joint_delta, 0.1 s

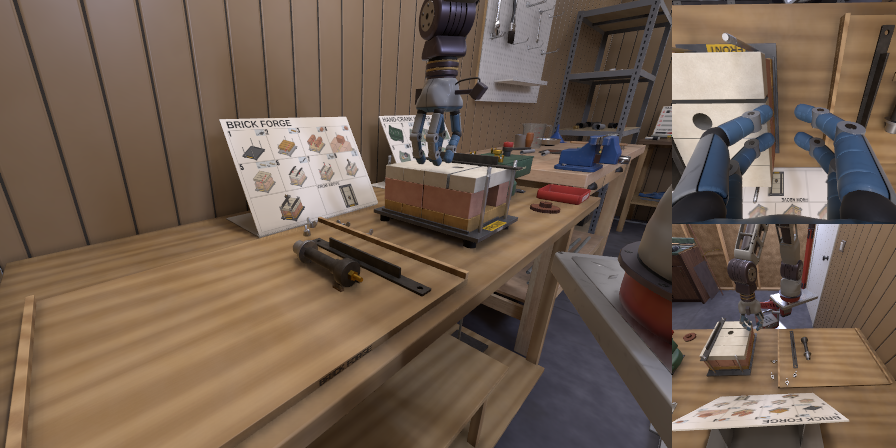R joints 58 23 116 -1 42 -117, 514 -405 1008, -1 0 -100, 49 87 -1, 23, tips 19 -20 146, 18 20 147, -18 20 147, -18 -20 147. Torso joints 457. Base. Camera 501 288 1096, 30 -89 -34, -95 -32 -1

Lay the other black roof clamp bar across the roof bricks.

R454489558508454541501t500501500i500500500m500500500r500500500 B500500500
